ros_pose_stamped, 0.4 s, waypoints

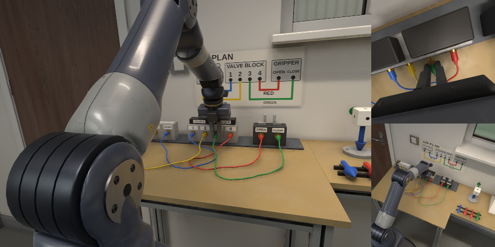R 684 -34 52, 23 0 -97, -2 -100 0, 13. Camera -122 -190 318, 91 31 -25, 31 -95 -6
pose: {position: {x: 0.6840, y: -0.0343, z: 0.0523}, orientation: {x: 0.993, y: -0.012, z: 0.117, w: 0.001}}
gripper: {position: 0.0135}

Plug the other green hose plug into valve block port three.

pose: {position: {x: 0.6937, y: -0.0343, z: 0.0525}, orientation: {x: 0.993, y: -0.008, z: 0.118, w: 0.000}}
gripper: {position: 0.0000}
